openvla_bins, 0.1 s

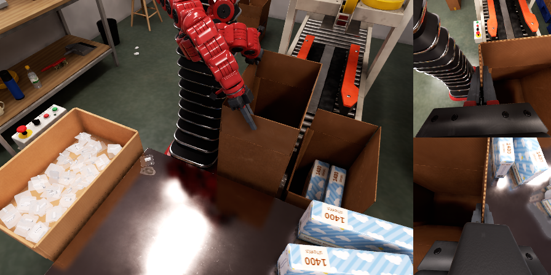R 161 -42 892, 48 73 49, -43 68 -59, 4. L 213 -331 1145, 27 3 96, 90 34 -27, 4. Camera 1731, 0 -67 -75

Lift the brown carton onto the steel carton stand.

128 132 133 128 128 128 0 128 133 133 128 128 128 0
